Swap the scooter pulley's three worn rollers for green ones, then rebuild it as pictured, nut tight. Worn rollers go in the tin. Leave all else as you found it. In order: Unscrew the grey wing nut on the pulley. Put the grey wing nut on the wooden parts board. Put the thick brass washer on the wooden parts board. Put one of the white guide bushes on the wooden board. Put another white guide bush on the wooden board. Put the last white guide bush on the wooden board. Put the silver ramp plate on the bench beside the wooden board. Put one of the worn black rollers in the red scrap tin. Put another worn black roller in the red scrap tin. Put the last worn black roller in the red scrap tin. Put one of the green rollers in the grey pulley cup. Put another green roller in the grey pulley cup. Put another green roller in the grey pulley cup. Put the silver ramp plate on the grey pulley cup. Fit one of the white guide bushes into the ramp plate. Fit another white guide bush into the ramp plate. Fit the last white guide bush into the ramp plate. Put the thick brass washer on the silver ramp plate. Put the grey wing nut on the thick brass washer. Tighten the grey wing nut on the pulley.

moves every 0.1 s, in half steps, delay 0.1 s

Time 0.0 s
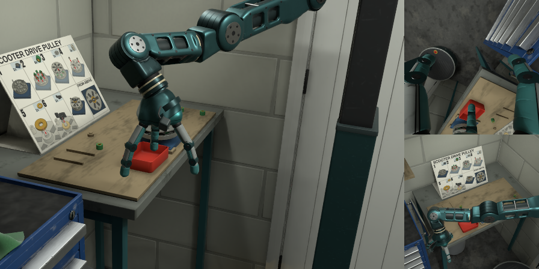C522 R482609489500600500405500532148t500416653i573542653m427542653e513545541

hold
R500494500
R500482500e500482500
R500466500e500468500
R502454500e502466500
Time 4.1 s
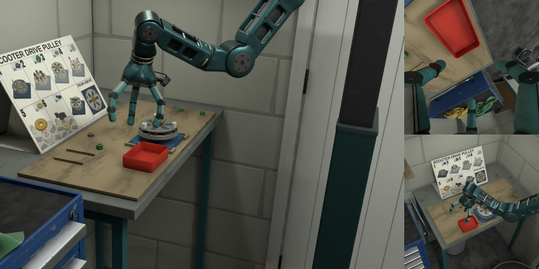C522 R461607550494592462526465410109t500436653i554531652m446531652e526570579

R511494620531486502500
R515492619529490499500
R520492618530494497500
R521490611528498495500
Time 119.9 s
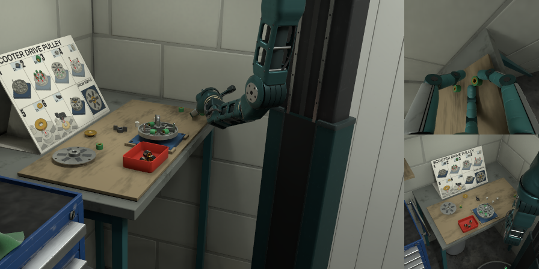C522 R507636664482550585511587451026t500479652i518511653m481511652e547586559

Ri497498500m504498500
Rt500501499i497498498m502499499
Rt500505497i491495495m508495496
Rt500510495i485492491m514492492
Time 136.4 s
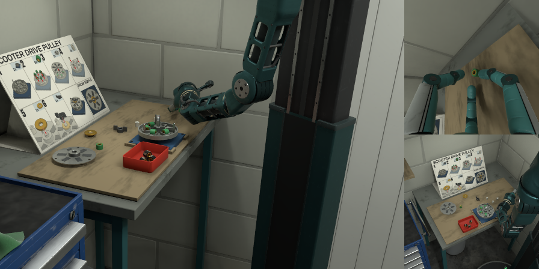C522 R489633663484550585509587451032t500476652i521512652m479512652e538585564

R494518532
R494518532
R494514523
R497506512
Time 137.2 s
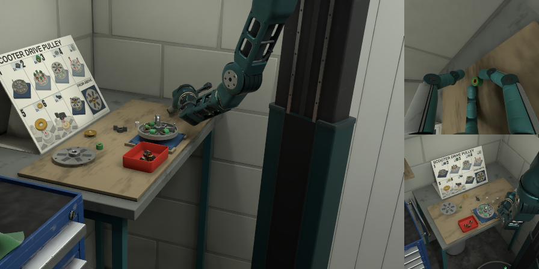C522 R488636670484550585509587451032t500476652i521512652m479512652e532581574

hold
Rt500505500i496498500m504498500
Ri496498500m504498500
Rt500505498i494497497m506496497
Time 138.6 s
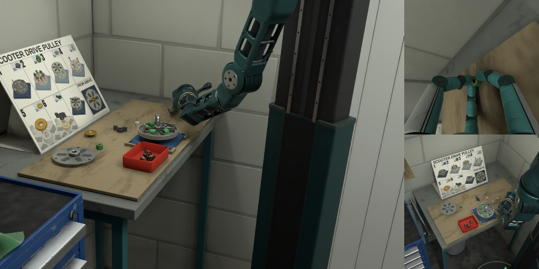C522 R487636670485550585509587451012t500493647i516509651m485509651e532581574

R500478485486504498500t500499500i488493493m512493493
R498474468473506499500t500499500i488493494m512493494
R492476459465508499500t500498500i489494494m511494494
R488484456461508498500t500499500i488493494m512493494
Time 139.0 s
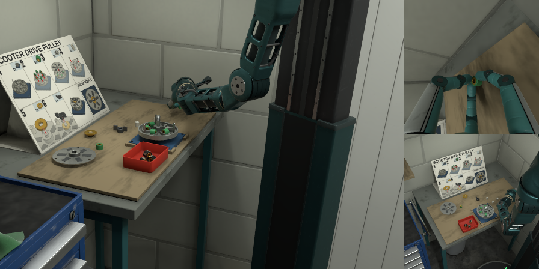C522 R487632666488561578507579439013t500492648i516509651m485509651e536584567

R487490453459508500500t500501500i487492493m513492493
R488494451455510499500t500503499i485491492m515491492
R488498443447512497500i484491491m516491491
R484500434436514498500i485491491m515491491
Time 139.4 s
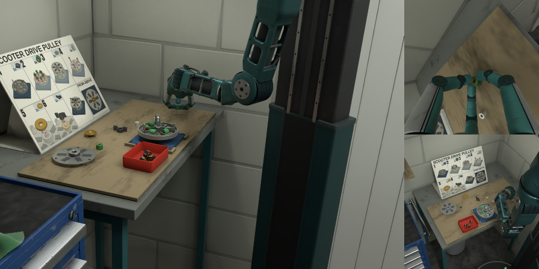C522 R485630655493582556502556417012t500493647i516509651m485509651e538585563

R482504425430514499500t500499500i486492492m514492492
R482508423428514498500i487492493m513492493
R486516433435514496500i487493493m512493493
R489524446447512497500m513493493
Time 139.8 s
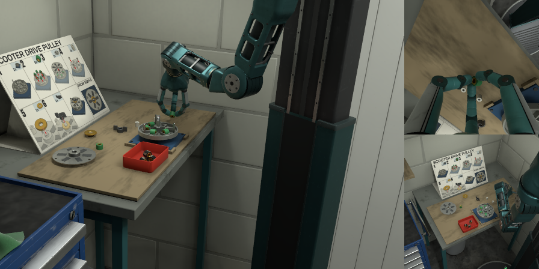C522 R481632638497599511493510401012t500492647i516509651m485509651e532583569

R494526466466508497500t500501500i486492492m514492492
R498524485484504500500i485491492m515491492
R501516496
R502508499i486492492m514492492
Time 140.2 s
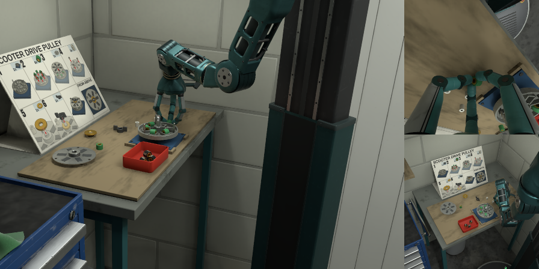C522 R480637631498599490489490401011t500493647i516509651m485509651e527580574

Rt500499500
Ri487493493m513493493
Rt500498501
Rt500499500
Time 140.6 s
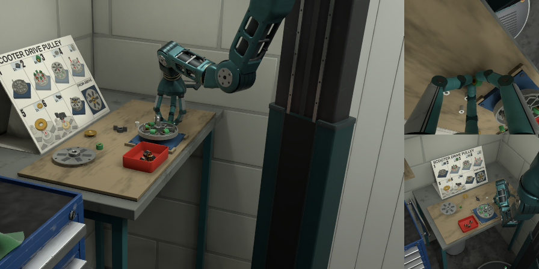C522 R480638631498599490489490401012t500492647i516509651m485509651e527580574

Rt500501500i486492493m514492493
R500500502t500499500i488493493m512493493
R501500504t500493502i495497497m505497497
R500500506t500486504i503502500m497502500
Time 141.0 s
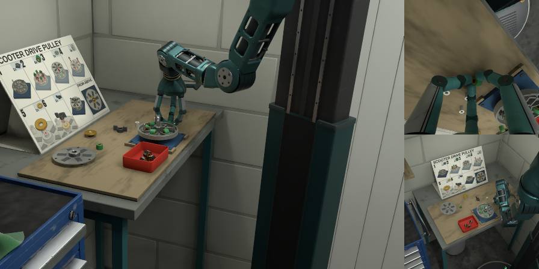C522 R480638631498599490489489401013t500491647i516509651m485509651e527580574

Rt500483504i507504501m492505501
Rt500488503i508504501m491505501
hold
Ri502501501m498501501
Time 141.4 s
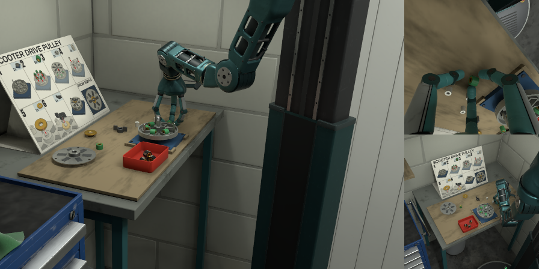C522 R480638632498599490489489401035t500474652i522513652m477513652e527580575

hold
hold
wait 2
R500484500
R500470498500496500500t500502500i497498499m503498499
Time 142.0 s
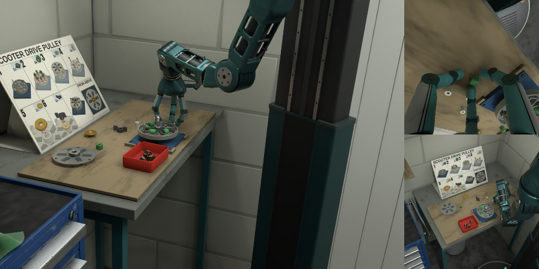C522 R480637632498599490489490401037t500473652i523513653m477514653e527580575

R501470496504478499500t500504500i495497499m505497499
R503478495508458500500i495497500m505497500
R504484493512446503500t500502500i499500500m501499500
R504486493512446503500t500505498i493496497m507496497
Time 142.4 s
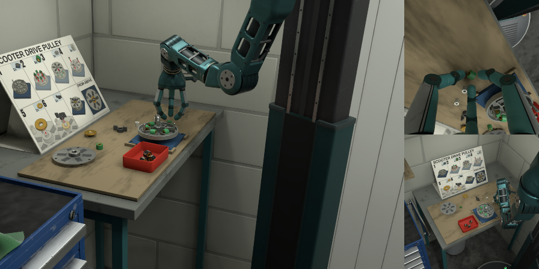C522 R480632631500600494510494401028t500477652i519511652m481511652e529581573

R503488495510456501500t500501500i499499500m501499500
R501492496506468501500t500503499i495497498m505497498
R500498498502482500500t500507497i490494495m510494495
Rt500500501i502501501m498501501
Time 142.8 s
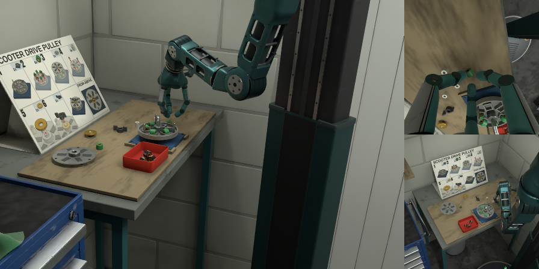C522 R481629630500600500539500408020t500480651i515509651m485509651e534583568

R500500500
hold
hold
hold
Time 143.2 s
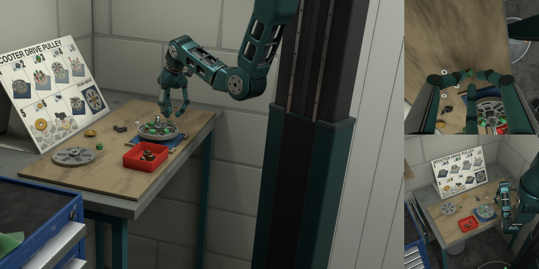C522 R481629630500600500540500408024t500480652i517510652m483510652e534583568

hold
R496506499500496500500
R494514499500492500500
R496522499
R498530500
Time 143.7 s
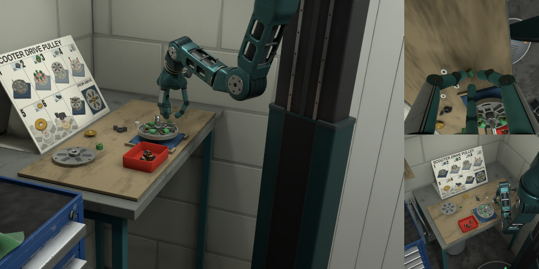C522 R480631630500600500542500409024t500479652i518510652m482510652e534583568

R500528498
R500520498
R500510500
R500504500
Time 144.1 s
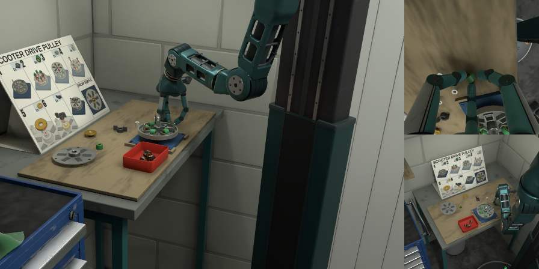C522 R480636630500600500543500410024t500479652i518510652m482510652e535583568

hold
Rt500503500i498499500m502499500
Rt500505500i496498500m504498500
Rt500505500
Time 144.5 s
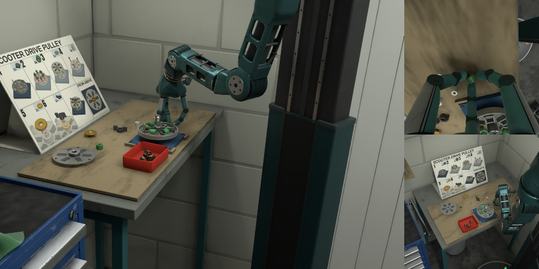C522 R480637630500600500543500410023t500481652i517510652m483510652e535583568

Rt500505500i496498500m504498500
Rt500499500i496498500m501500500
Rt500499500i496498500
Rt500504498i497499498m505497498
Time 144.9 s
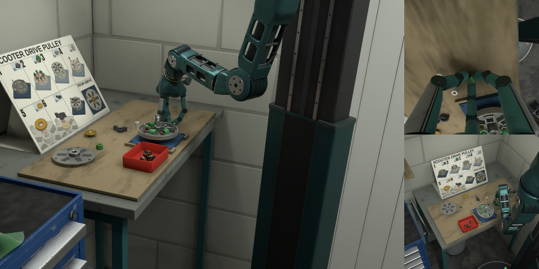C522 R480637630500600500543500410016t500483653i513507652m485509653e535583568

Rt500509496i493496495m510494495
Rt500510496i492495495m511494494
Ri493496496
R500494500
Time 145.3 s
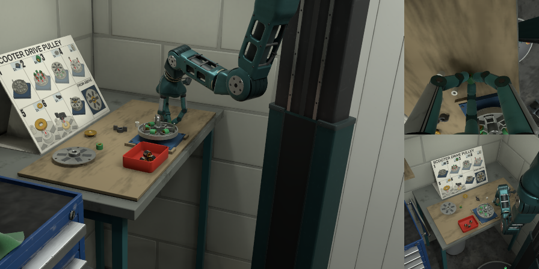C522 R480637630500600500543500410012t500485652i511506651m486508652e535583568

R501484496500498500500
R502466478500494500500
R504454453500486500500
R504448427500478500500
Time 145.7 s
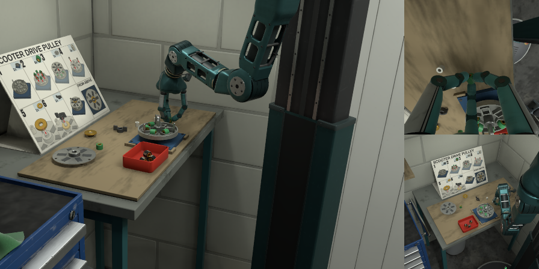C522 R480632627500600500546500411012t500485652i510506651m486508652e535584566

R507450407500474500500t500510496i492496496m512493494
R509458401500472500500t500511495i491495495m514493493
R507470409498474500500i490495494m514492492
R503484431498480500500
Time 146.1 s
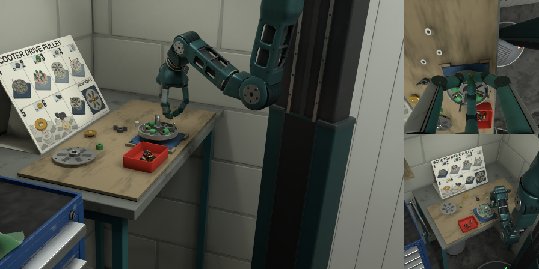C522 R482622607500600501562501422012t500485652i510506651m486508652e543586558

R503496457498486500500t500511494i491495495
R501500480t500510495i493496496m512494493
Rt500508496i495498498m510495495
Rm510495495
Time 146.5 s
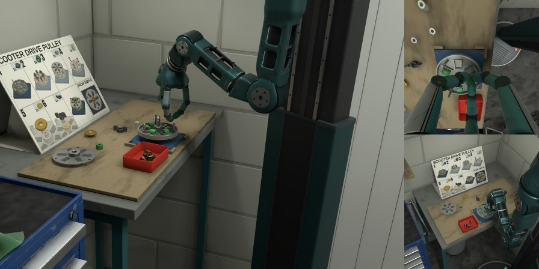C522 R483620599500600501569500427012t500485652i510506651m486508652e548586554

Rm510495495
Rm510495495
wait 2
R500520500
R500536500
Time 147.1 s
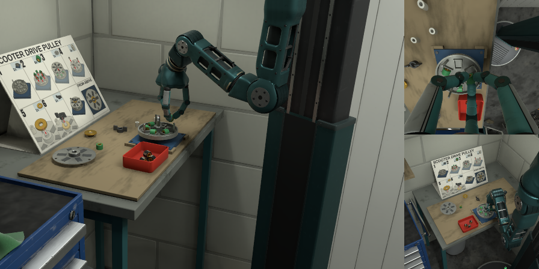C522 R482621599500600500568500427012t500485652i511506651m486508652e547586554

R500532500
R500520500
R500514500
R500512500i494498497m511495495
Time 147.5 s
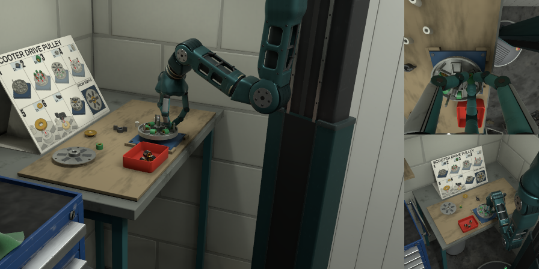C522 R482627599500600500568500427012t500485652i511506651m486508652e549586553

R500508500
Ri495498498m511495495
Rt500510496i493497497m512495494
Rt500511495i492497496m513494493
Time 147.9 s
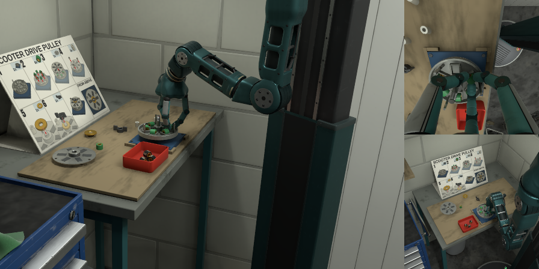C522 R482628599500600500568500427012t500485652i511506651m486508652e549586553

Rt500509496i493497497m511495495
R500502500t500503499i498499499m504498499
Rt500499500i501500500m499500500
Rt500499500i502501500m499501500
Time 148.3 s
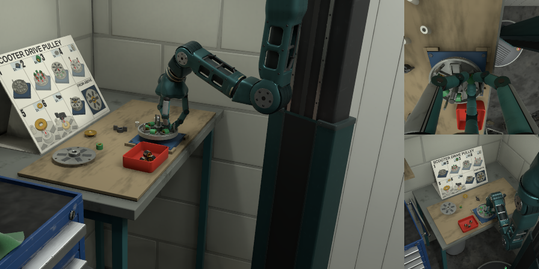C522 R482628599500600500568500427012t500485653i511506651m486508652e549586553

Rt500498499i502501500m498501500
Rt500498499i503501500m497501500
Rt500497499i503502500m496502500
Rt500497500m496503501
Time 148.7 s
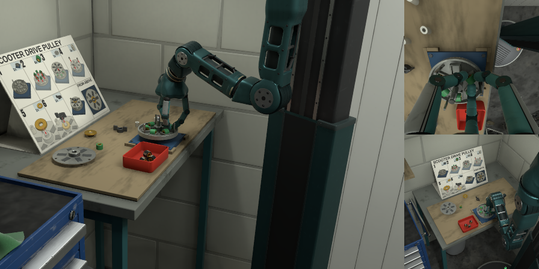C522 R482628599500600500568500427016t500482652i513507651m485509651e549586553

Rt500499500m495503501
hold
Rm495503502
Rm495503502
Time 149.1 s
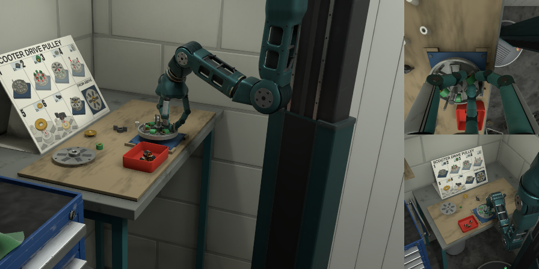C522 R482628599500600500568500427021t500480652i515509651m484509651e549586553

Rm494503502
R499498498
R499484498m494504503
R497468497t500497500i504502500m491505502
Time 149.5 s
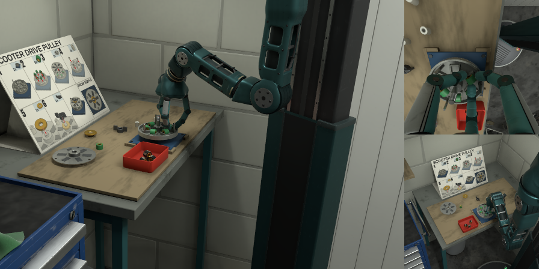C522 R483628599500600500568500427021t500480652i515509651m483510651e549586553

R487444495500506500500t500496500i505503501m494503501
R472432489500512500500t500496500i505503501m500500499
R440444475500512500500m503498499
R411468459
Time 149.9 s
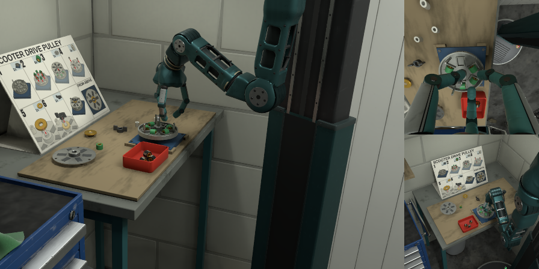C522 R479617598499600500565501424032t500477652i519511652m475514653e545586555

R393496450500498498500
R389520449500492500500
R392536448498484500500
R397544451498478501500
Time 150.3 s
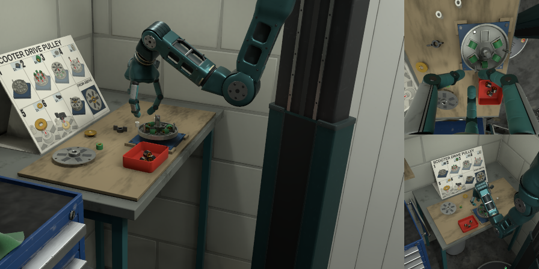C522 R458616588500600501565500424032t500476652i520512652m478512652e528583558

R402548455500474502500
R413550459500470502500
R439542472500472502500
R463530484499476504500
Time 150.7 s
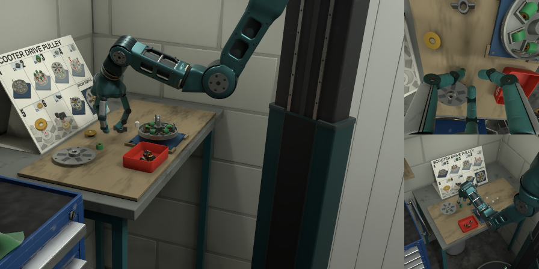C522 R437626577501600500578499438032t500476652i520512652m478512652e515578557

R485516494499484504500
R498504500
hold
hold
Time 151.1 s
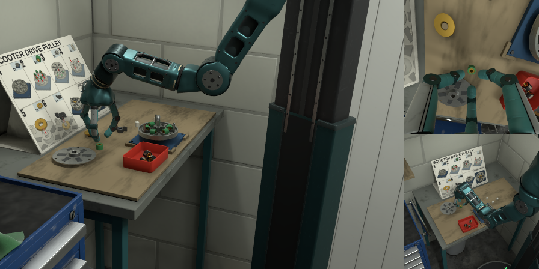C522 R432630575500600500585500448032t500476652i520512652m478512652e512577557

hold
hold
hold
hold
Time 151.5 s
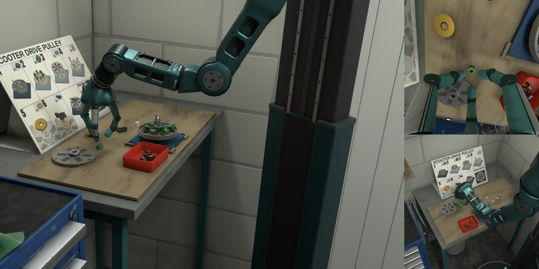C522 R432630575500600500585500448032t500476652i520512652m478512652e513577557

R500506502
R499514504
R499526504
R500536502
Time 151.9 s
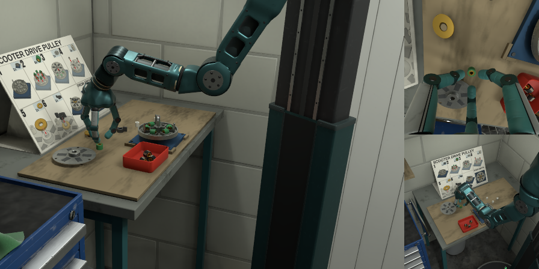C522 R432632576500600500585500448032t500476652i520512652m478512652e512577558

R500534500
R500524500
R500512500
R500504500
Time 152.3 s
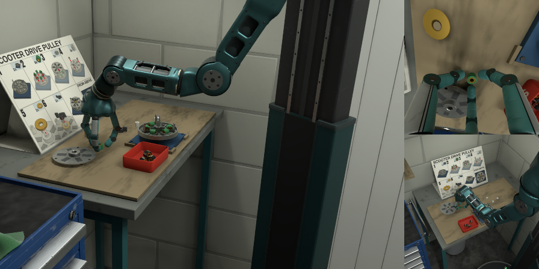C522 R432638576500600500585500448032t500476652i520512652m478512652e512577558

hold
Rt500502500i498499500m502499500
Rt500507500i493496500m507496500
Rt500504500i498499500m503498500
Rt500504499i495497498m506497498
Rt500501500i498499500m502499500
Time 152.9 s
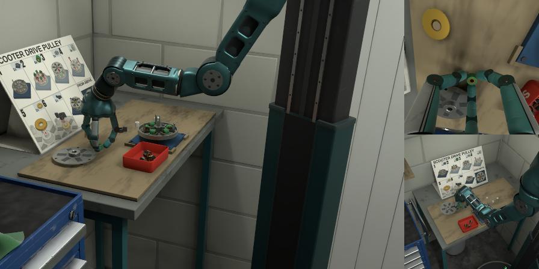C522 R432638576500600500585500448022t500481652i516510652m483510653e512577558

Rt500504501i497498501m504498501
Rt500503501
Rt500502500i497498500m504498500
Rt500503498i495497497m505497497
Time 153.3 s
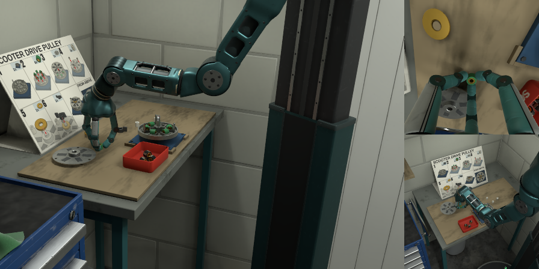C522 R432638576500600500585500448017t500483653i515509653m485509653e512577558

Rt500507496i490494494m510494494
Rt500511494i486492491m514492491
Rt500510495i487493492
Ri488493493
